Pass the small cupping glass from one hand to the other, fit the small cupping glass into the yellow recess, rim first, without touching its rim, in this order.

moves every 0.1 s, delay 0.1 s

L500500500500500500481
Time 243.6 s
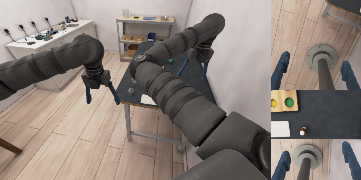C543 R575598377500600500600500494124e505555336 L461605341500600500600500494124e395549291

L502503505502501500500
L506507514505503499461
L511514526510505498500
L516520538514508497460
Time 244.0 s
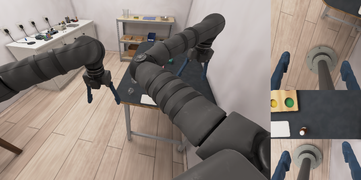C543 R575598377500600500600500494124e505555336 L462606343501600503600500492115e395550291

L519525547517510496463
L521527552519511496500
L522528553521511496500
L522528553521511496500
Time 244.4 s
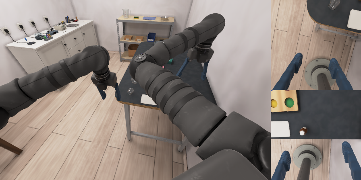C543 R575598377500600500600500494124e505555336 L468614358506598520598498481066e400562293

L522528553522511496500
L522527553521511495500
L522527553522511496500
L523526554522511495500
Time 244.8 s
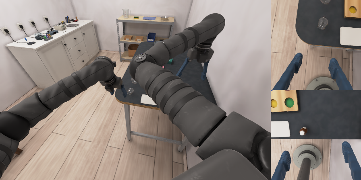C543 R575598377500600500600500494124e505555336 L476623375514591539595498469066e406576293

L523527553522511496500
L523527553522511496500
L521525550521510496500
L520524547520510496500
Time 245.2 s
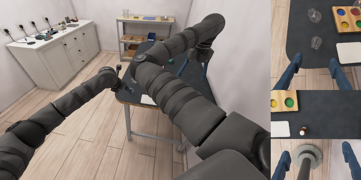C543 R575598377500600500600500494124e505555336 L483632392524579556590502457066e413587292

L516519539517508496500
L512515529513506497500
L508508519
L504505510505502499500
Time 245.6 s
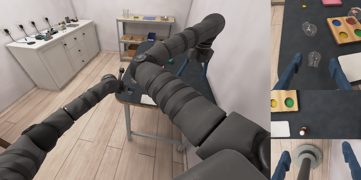C543 R575598377500600500600500494124e505555336 L488638404533568565587506450066e421592292

hold
L500501501
hold
hold
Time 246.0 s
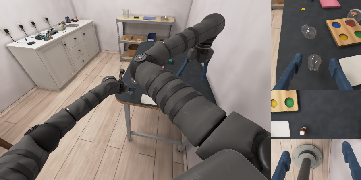C543 R575598377500600500600500494124e505555336 L489639406534566567586507449066e422593292

L503512508500499500500
L506525515
L509535521
L509535521
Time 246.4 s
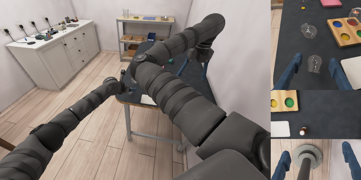C543 R575598377500600500600500494124e505555336 L490643409534566567586507450066e426593292

L507529517
L505521512
L503512506
hold
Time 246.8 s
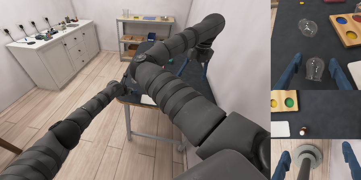C543 R575598377500600500600500494124e505555336 L493652414534566567586507450066e440592294

L501502501
L500501501500500500470
hold
L500500500
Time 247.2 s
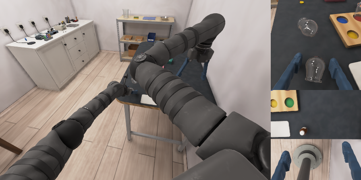C543 R575598377500600500600500494124e505555336 L493653414534566567586507450066e442591294

hold
hold
hold
hold
L500500500500500500494
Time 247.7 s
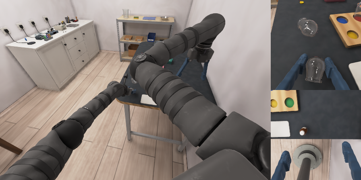C543 R575598377500600500600500494124e505555336 L493653414534566567586507450040e442591294

hold
hold
R491501504500497502481 L500492500501500499500
R480501509500494505461 L500483500503502498500
R464502517500490508500 L501475500507504495500
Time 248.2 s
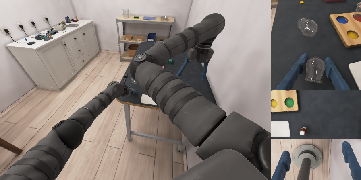C543 R574598377500600500600500494124e505555336 L493653414534566567586507450039e442592294

R453503522499487511460 L502471500511508491500
R445503526499484513460 L502469500515510488500
R443503527499483514463 L502468500516511487500
R442503527500483514500 L502467499517511487500
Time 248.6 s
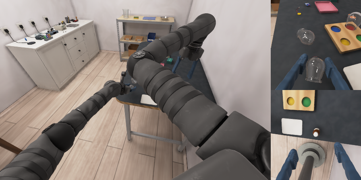C543 R561599383489599498599511507083e503551335 L494644415543556571583506445039e433595292

R442503526500483514500 L502467498517510487500
R441503526500483515500 L502468498517510487500
R441502526500484515500 L501468498517510487500
R442503527500484515500 L502467497517510487500
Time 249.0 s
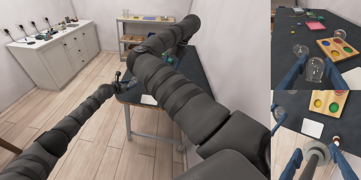C543 R542600392475597494593526526066e503547334 L494634414558536573577505436039e427600289

R443503527500484514500e514492507 L503467496518510487500
R443503526500483514500e519492510 L503468494518510487500
R443502526500483514500e523496512 L505469492518510488500
R446502525501485514500 L505472490516509488500
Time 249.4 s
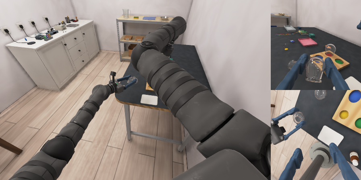C543 R523601401462591487581540542066e508544337 L495623413570513570570506429039e433606286

R451502523501487513500 L506475489515509489500
R462502518501490511500 L505481490511507491500
R473502513500492508500 L505487492508505494500
R485501507 L503492495505503497500
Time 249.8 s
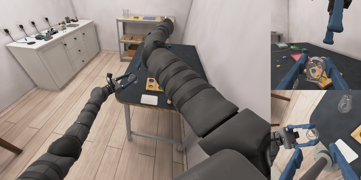C543 R507601409452585479567551555066e517546341 L497615410577492563564510423039e439605287

hold
hold
R500501501
hold
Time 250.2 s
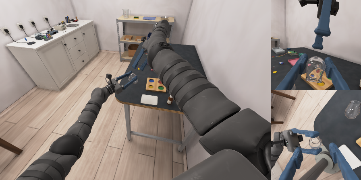C543 R503602410450583477562553557066e521548343 L498613408579488561562512422039e440604287

hold
hold
R492514496
R483528491500500501500
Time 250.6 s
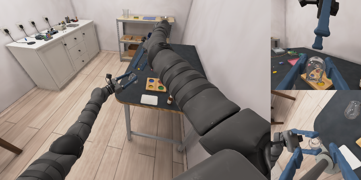C543 R503602411449583478562553557066e521548343 L498613408579488561562512422039e440604287

R475539488
R475538489
R481531491
R486523494
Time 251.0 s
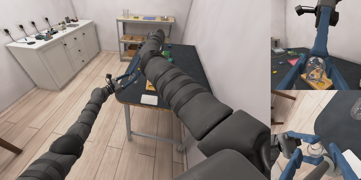C543 R496613407449583478562554557066e514554340 L498613408579488561562512422039e440604287

R492513496
hold
hold
R500500500500500500470
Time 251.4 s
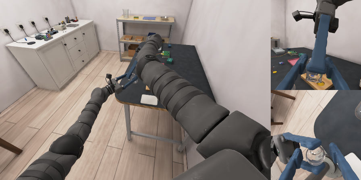C543 R493618406449583478562554557066e511557339 L498613408579488561562512422039e440604287

R500500500
hold
hold
hold
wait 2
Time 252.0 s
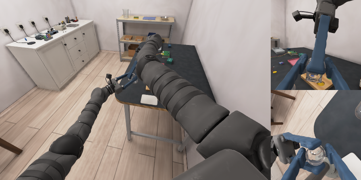C543 R493618406449583478562554557040e511557339 L498613408579488561562512422039e440604287

hold
R500500500500500500495
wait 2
L499500500500500499530
hold
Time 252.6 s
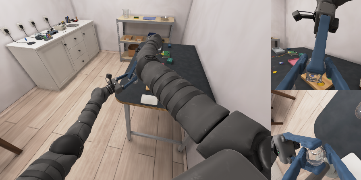C543 R493618406449583478562554557040e511557339 L498613408579488561562512422039e440604287

hold
L500500500500500500500
hold
hold
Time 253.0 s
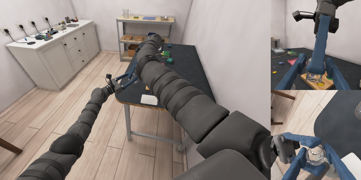C543 R493618406449583478562554557040e511557339 L497613409578487561562511422058e440604288

L500500500
hold
L495500497
L488502491
R505499503501500499500 L476504481
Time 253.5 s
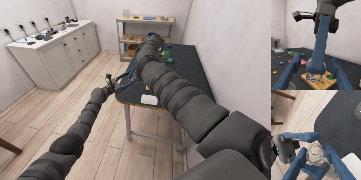C543 R493618406449583478562554557040e511557339 L497613408579487561562511422069e440604287

R514496507502500497500 L465506471e464538467
R529499514504500493500 L458507465
R544505521506501487500 L457507464
R554516526509501481500 L463506469
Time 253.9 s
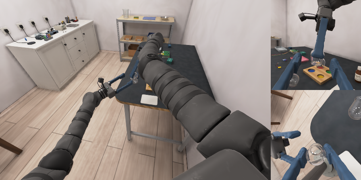C543 R499617409452586480564550559040e513557340 L486615400578488561562511423069e430615278

R558524529511501478500 L471505476
R557531529512501477500 L481503485
R555536528512501477500
R549541525512501477500
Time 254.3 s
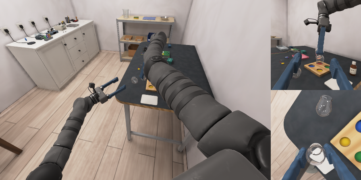C543 R517625417474596490574527562040e519560342 L477617392578488561562511422069e421622269

R541543521511501479500 L499500499
R530540516509501483500
R519534511506500489500
R510524506504500494500
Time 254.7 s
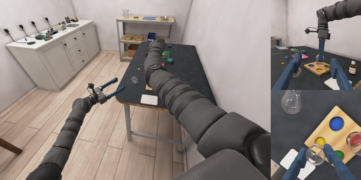C543 R530638424495600500578504563040e520568341 L476617392579487561562511422069e421622269

hold
hold
hold
hold
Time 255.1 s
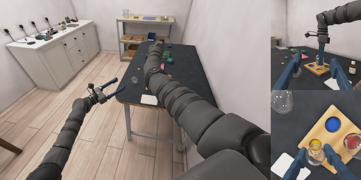C543 R532643425499600503578499563040e520571341 L476617392579487561562511422069e421622269

R499502500
R499504500
R499506500
R500507500500500501500
R500507500
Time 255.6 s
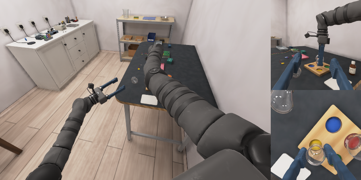C543 R531644425499600502578499563040e520572341 L476617392579487561562511422069e421622269

R500508500501500501500
R499508500
R499508500
R499507501
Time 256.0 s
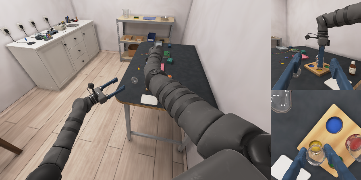C543 R531646425498600503578500563040e520573341 L476617392579487561562511422069e421622269

R500507501
R500507500
R500507500
R500508500
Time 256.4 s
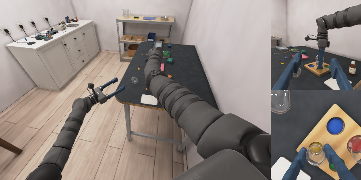C543 R531649425498600503578500563040e521574341 L476617392579487561562511422069e421622269

R500507500
R500507500
R500506500
R500505500
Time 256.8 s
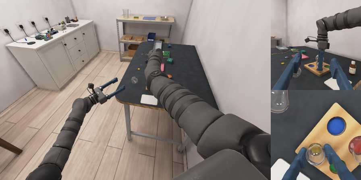C543 R531651425498600503578500563040e522575341 L476617392579487561562511422069e421622269

R500500500
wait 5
R500500500500500500526
hold
hold
hold
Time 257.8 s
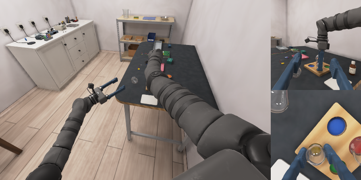C543 R531651425498600503578500563039e522575341 L476617392579487561562511422069e421622269

hold
hold
hold
R500493500
R500482499
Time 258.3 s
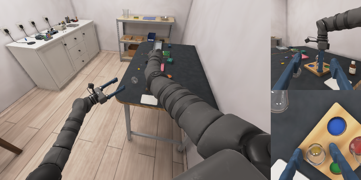C543 R531651425498600503578500563066e522575341 L476617392579487561562511422069e421622269

R500466499
R501452498
R502444498
R501444498
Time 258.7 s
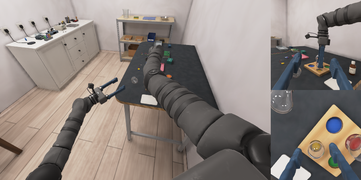C543 R531643425498600504578500563066e518572340 L476617392579487561562511422069e421622269

R501453498
R501465499
R500479499
hold
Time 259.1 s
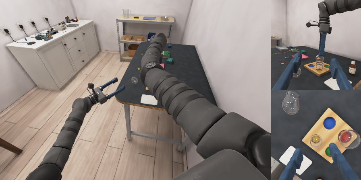C543 R532627424498600504578499563066e515564340 L476617392579487561562511422069e421622269

hold
hold
R501500500
hold
hold
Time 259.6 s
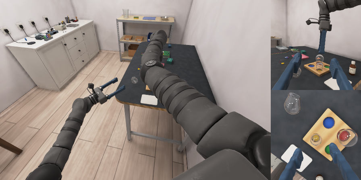C543 R532624424498600503578500563066e515563340 L476617392579487561562511422069e421622269

hold
hold
hold
hold
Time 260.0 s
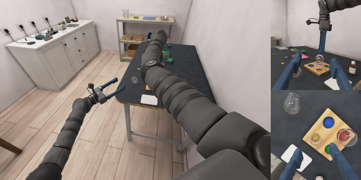C543 R532624424498600503578500563066e515563340 L476617392579487561562511422069e421622269

hold
hold
hold
hold
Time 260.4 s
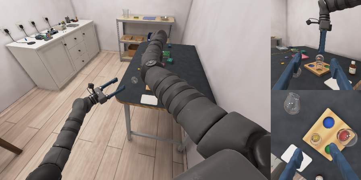C543 R532624424498600503578500563066e515563340 L476617392579487561562511422069e421622269

done
